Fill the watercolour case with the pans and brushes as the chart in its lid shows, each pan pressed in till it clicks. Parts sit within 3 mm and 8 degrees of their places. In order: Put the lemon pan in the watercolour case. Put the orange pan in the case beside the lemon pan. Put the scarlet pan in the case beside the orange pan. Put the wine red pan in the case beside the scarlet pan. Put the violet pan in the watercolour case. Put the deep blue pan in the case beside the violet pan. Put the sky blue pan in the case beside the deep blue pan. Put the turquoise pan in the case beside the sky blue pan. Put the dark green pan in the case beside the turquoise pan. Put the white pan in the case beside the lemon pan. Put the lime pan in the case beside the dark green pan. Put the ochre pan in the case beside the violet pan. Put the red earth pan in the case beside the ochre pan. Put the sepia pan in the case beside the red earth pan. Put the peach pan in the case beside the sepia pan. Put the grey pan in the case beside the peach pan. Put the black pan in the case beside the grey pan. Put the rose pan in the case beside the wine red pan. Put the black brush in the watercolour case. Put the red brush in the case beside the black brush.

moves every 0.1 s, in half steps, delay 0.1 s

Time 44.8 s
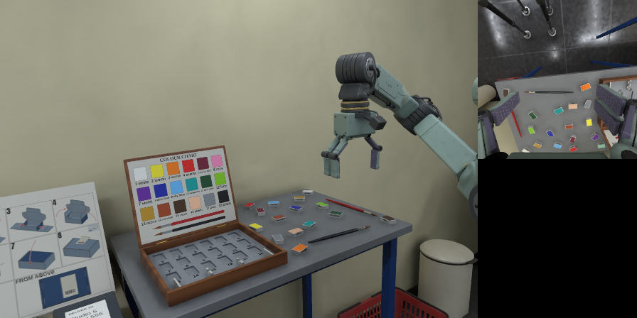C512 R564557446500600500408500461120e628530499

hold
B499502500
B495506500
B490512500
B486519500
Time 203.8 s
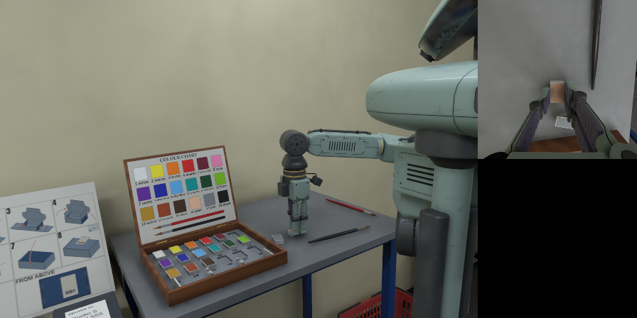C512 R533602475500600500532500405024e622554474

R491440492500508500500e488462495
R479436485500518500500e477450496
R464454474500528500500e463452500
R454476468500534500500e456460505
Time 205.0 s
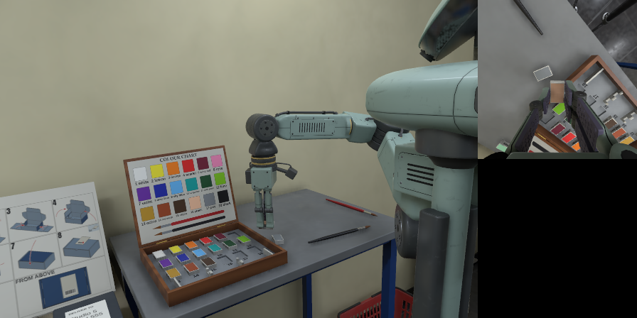C512 R508590457500600500466501406024e595540478

R453500465499538502500e443506509
R453500465499536502500e441508507
R453502465500536500500
R452500467500538500500e444494497
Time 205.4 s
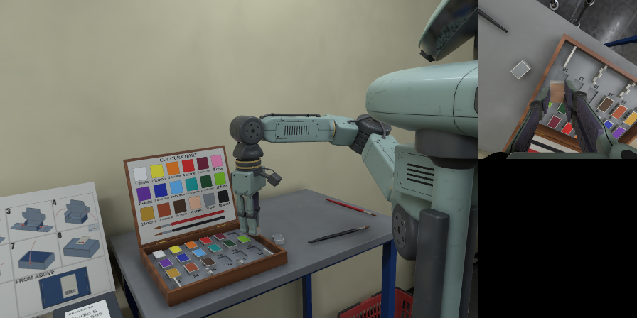C512 R498590450501600500441500419024e582540479

R453498465500538500500e439508501
R453502465499536502500e443508499
R452504467500536503500e448490490
R456510468502534501500e451494490
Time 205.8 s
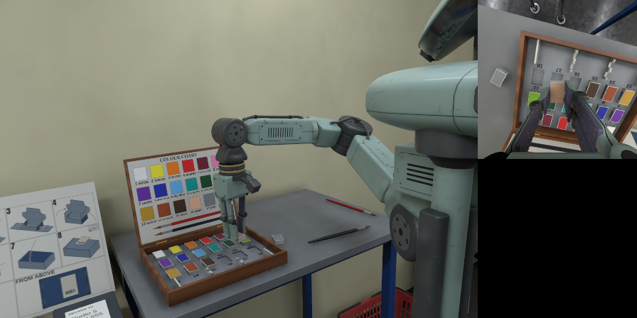C512 R487590442500600500422500438024e570539478

R465524473500530500500e453520499
R476534482499520502500e466534505
R490528494
R498518499
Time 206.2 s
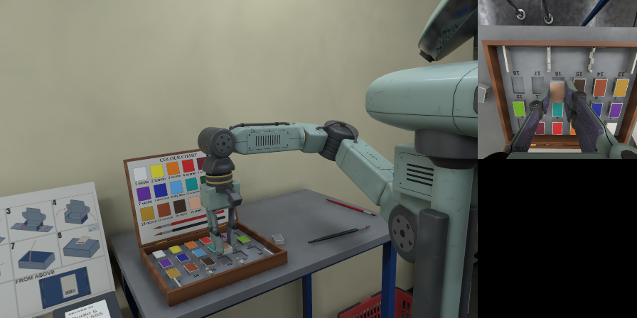C512 R482596438500600500413500450024e563544478

R500510500500500500500
R500508500
hold
hold
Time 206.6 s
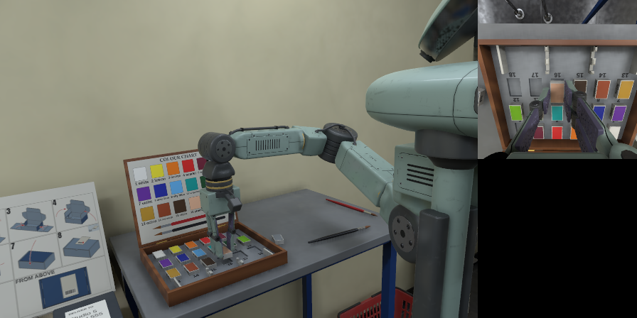C512 R482597438500600500413500451024e563545478

hold
R499508502
R499516502500498500500
R500518500
R500516500
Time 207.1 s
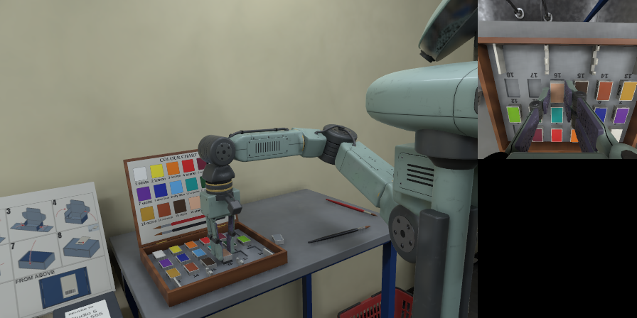C512 R482600438500600500414500450024e562546479

R500514500
R500516500
R500524500
R500532500
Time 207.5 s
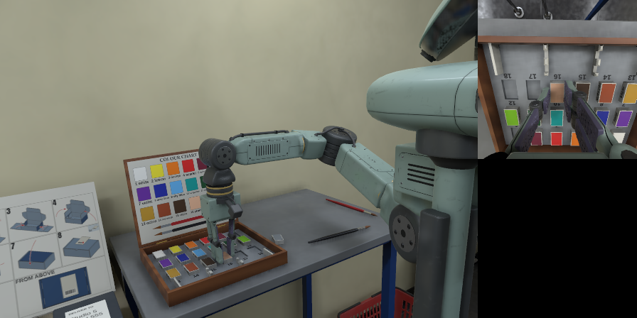C512 R482601438499600500414500450024e562547479

R500534500
hold
R500516500
R500500500
R500496500
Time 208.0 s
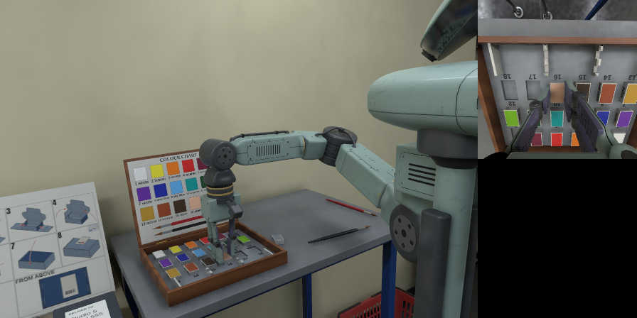C512 R482601438500600500413500450024e563547479

hold
hold
R500496500500500500510
R500496500500500500506
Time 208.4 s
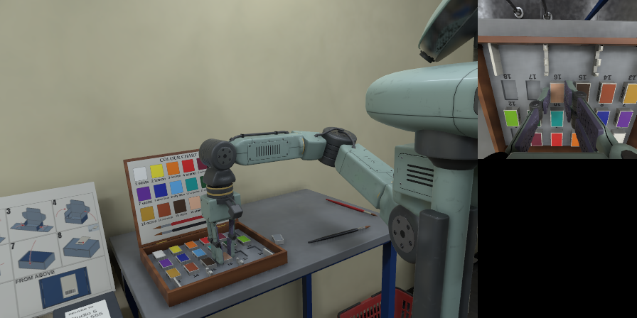C512 R482601438500600500413500450025e563547479

R500496500
hold
R500494500
R500480500
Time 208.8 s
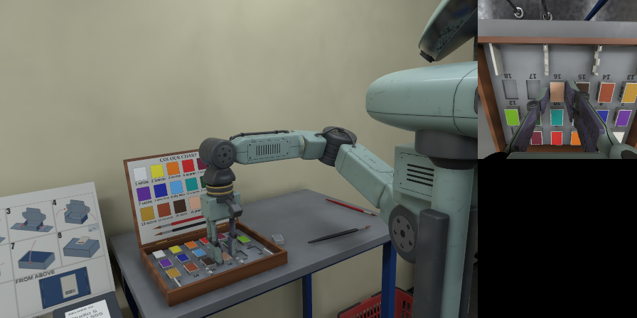C512 R482600438500600500413500450030e563547479

R508464506500502500500e510478495
R524452518500506500500e529472496
R547458535500514500500e558478503
R569480551500522500500
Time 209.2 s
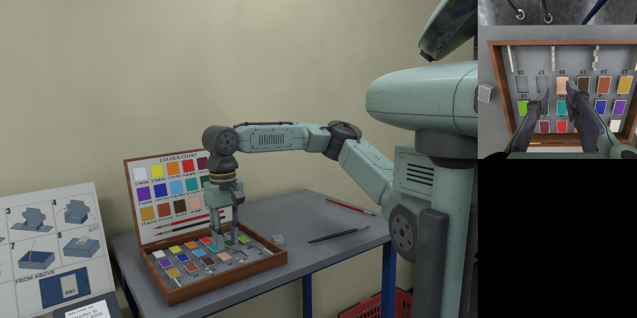C512 R487592442499600500411500455030e569542479

R583496563500526500500
R586500566498528499500
R586500566500528497500e602506498
R584502564501526498500e601504489
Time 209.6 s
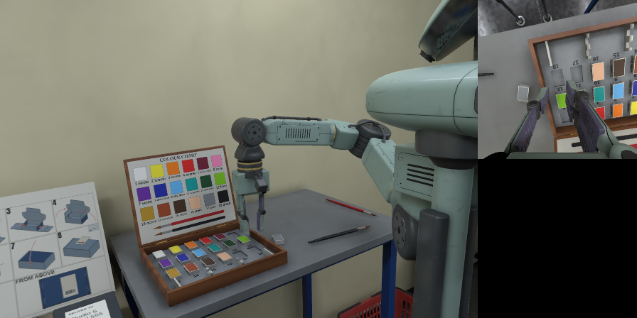C512 R505591456500600500404499473030e591544480

R577508558501524498500e590508487
R560520544500518500500
R535528527500512497500
R514526512
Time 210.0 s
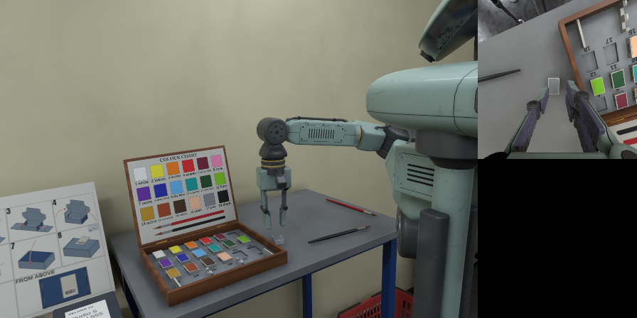C512 R518595465500600500401500487030e607547478

R502516501
R500510500
R500506500
hold
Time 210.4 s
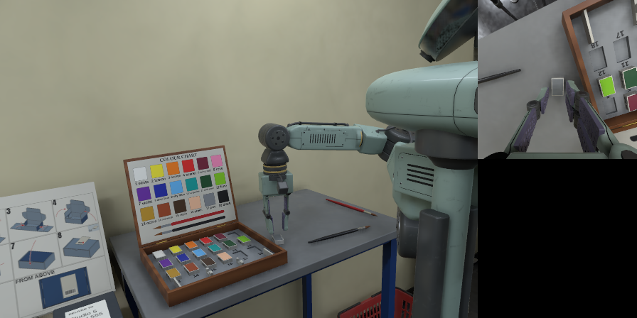C512 R518597466501600500401501487030e607548478

hold
hold
R500512500499500502506
R500526500
R500532500
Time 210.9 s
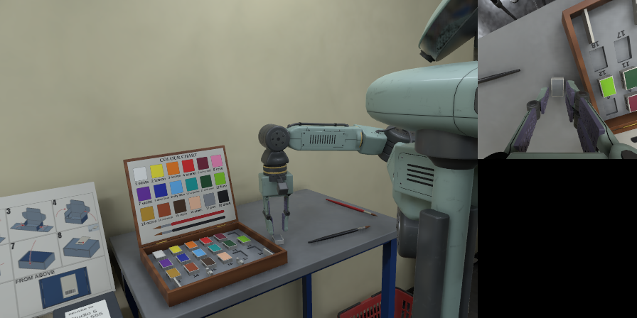C512 R518600466500600499401500487036e607550479

R500526500
R501514498
hold
hold
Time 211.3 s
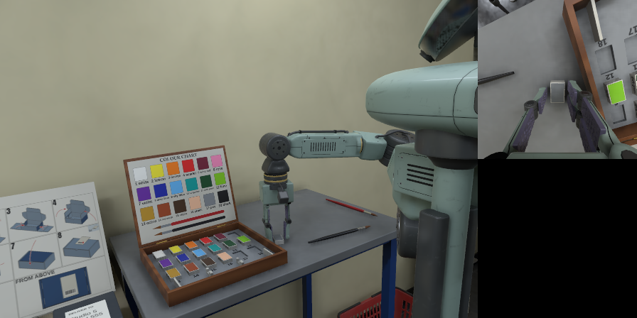C512 R518603466500600499401500487036e607552479

hold
R499500502502500501478
hold
hold
hold
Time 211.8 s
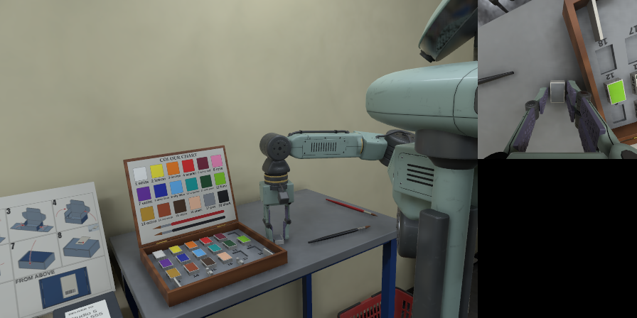C512 R518603466499600500401499487027e607552479

hold
hold
hold
hold
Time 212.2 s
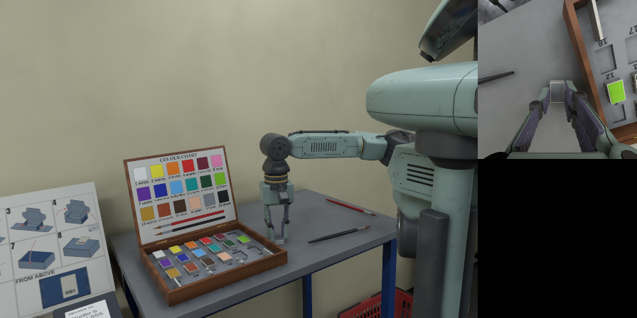C512 R518603466499600500401499487024e607552479

R500496500
R500484500
R498464499e494478495
R495444496e491466492
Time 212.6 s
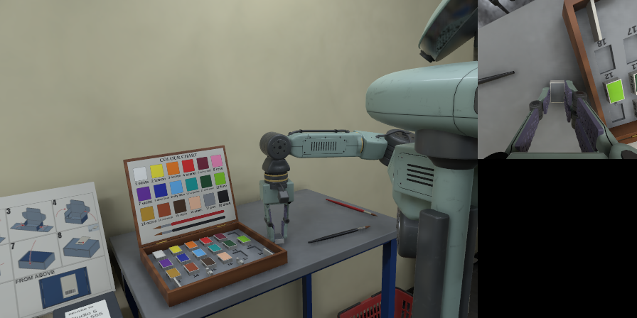C512 R518601466499600500401499487024e607550479

R480440483500492497500
R457454464498482499500
R436474448500474500500
R427490440500470500500
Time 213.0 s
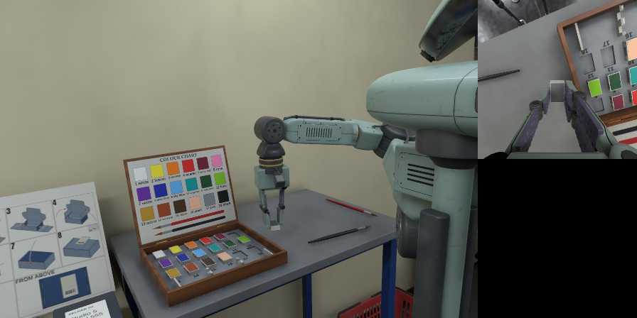C512 R512590461500600500402500479024e597544479

R424498438500468500500e407488504
R426500439500468500500e411490500
R435510447500472503500e422498499
R456526465500480503500
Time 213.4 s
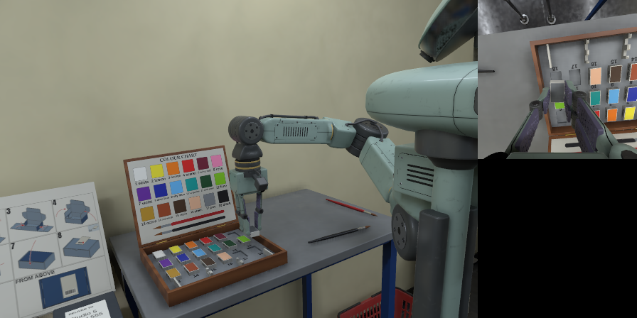C512 R496590447501600500410501456024e577542480

R477534481499490502500
R492530494
R498520499
R502512501
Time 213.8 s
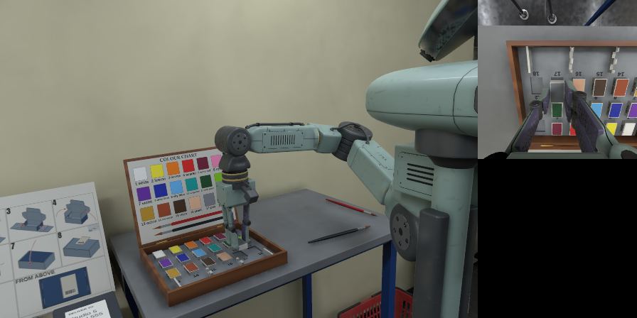C512 R491596444500600500413500451024e573545480

R502506501
hold
hold
R500500500
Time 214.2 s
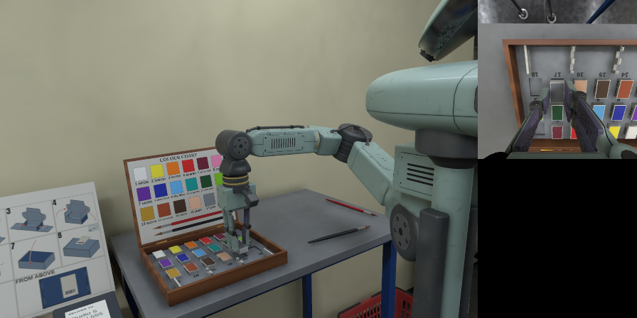C512 R492597444500600500413500451024e574546481

hold
R500504500
R500512500500498500500
R498518499
R498518499
R500514500
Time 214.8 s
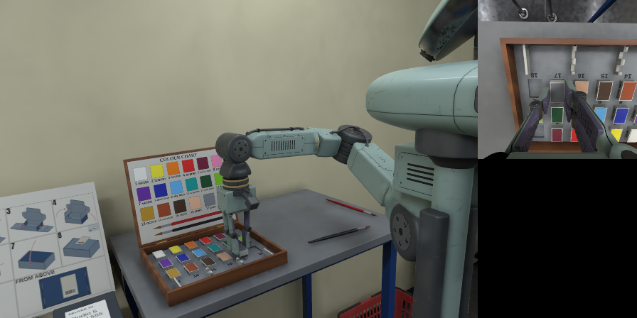C512 R491600444500600500413500450024e573547481

R500516500
R500524500
R500528500
R500532500
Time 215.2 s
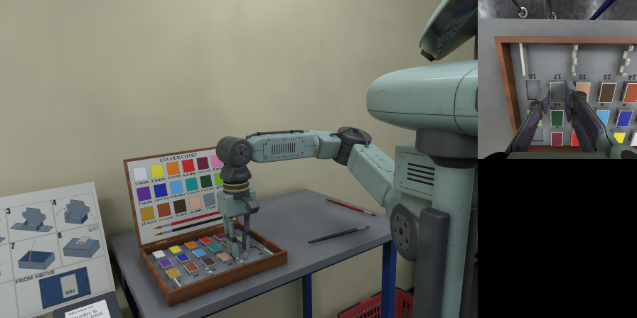C512 R492601444499600500413499450024e573548481

R500534500
R500524500e498502499
R500506500
R500498500
